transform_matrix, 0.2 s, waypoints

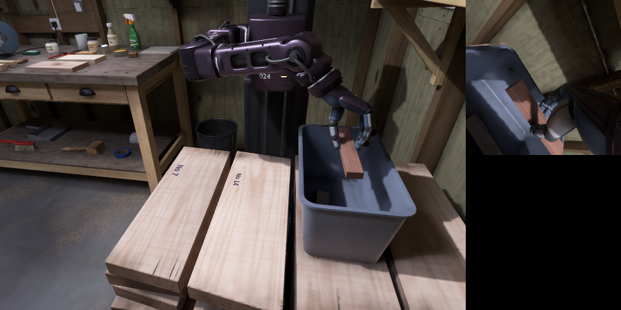R 529 177 982, 30 7 -95, -6 100 5, 23, tips 13 18 105, 18 53 106, 4 54 105, -10 49 102, -24 49 92. Camera 1044 52 1262, -83 -18 -53, -19 98 -3
matrix: -0.952 -0.057 0.302 0.529 -0.037 0.997 0.069 0.177 -0.305 0.054 -0.951 0.982; gripper: 0.023; thumb: 0.013 0.018 0.105; index: 0.018 0.053 0.106; middle: 0.004 0.054 0.105; ring: -0.010 0.049 0.102; little: -0.024 0.049 0.092

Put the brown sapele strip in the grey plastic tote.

matrix: -0.949 0.029 0.314 0.549 -0.022 0.987 -0.157 0.184 -0.315 -0.156 -0.936 0.867; gripper: 0.008; thumb: 0.015 0.048 0.094; index: 0.017 0.035 0.098; middle: 0.004 0.049 0.103; ring: -0.010 0.044 0.100
